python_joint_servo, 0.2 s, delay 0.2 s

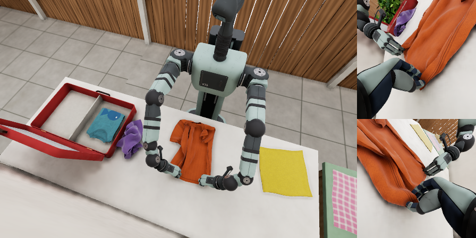R joints 98 7 28 47 -14 -54 -83, 600 -61 29, -1 1 -100, -4 100 1, 21, tips 13 22 104, 18 56 105, 3 55 105, -11 55 102. L joints 97 6 -3 44 -55 -39 -52, 590 118 14, 0 0 -100, -5 100 0, 6, tips 13 -29 104, 18 -47 106, 3 -48 105, -11 -45 103. Torso joints 688. Base. Camera 826 46 1082, -46 -16 -87, -33 94 0
right.servo_j([1.703, 0.129, 0.495, 0.826, -0.247, -0.947, -1.455])
right.gripper.move(0.021)
right.move_thumb(0.013, 0.022, 0.104)
right.move_index(0.018, 0.056, 0.105)
right.move_middle(0.003, 0.055, 0.105)
right.move_ring(-0.011, 0.055, 0.102)
left.servo_j([1.692, 0.104, -0.051, 0.772, -0.965, -0.688, -0.911])
left.gripper.move(0.006)
left.move_thumb(0.013, -0.029, 0.104)
left.move_index(0.018, -0.047, 0.106)
left.move_middle(0.003, -0.048, 0.105)
left.move_ring(-0.011, -0.045, 0.103)
torso.move(0.688)
base.move(0.000, 0.000, 0.000)

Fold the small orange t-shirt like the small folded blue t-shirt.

right.servo_j([1.702, 0.128, 0.496, 0.822, -0.246, -0.949, -1.455])
right.gripper.move(0.011)
right.move_thumb(0.013, 0.026, 0.104)
right.move_index(0.018, 0.051, 0.105)
right.move_middle(0.003, 0.048, 0.105)
right.move_ring(-0.011, 0.047, 0.102)
left.servo_j([1.685, 0.100, -0.045, 0.763, -0.958, -0.692, -0.908])
left.gripper.move(0.000)
left.move_thumb(0.013, -0.036, 0.105)
left.move_index(0.018, -0.038, 0.104)
left.move_middle(0.003, -0.040, 0.105)
left.move_ring(-0.011, -0.039, 0.102)
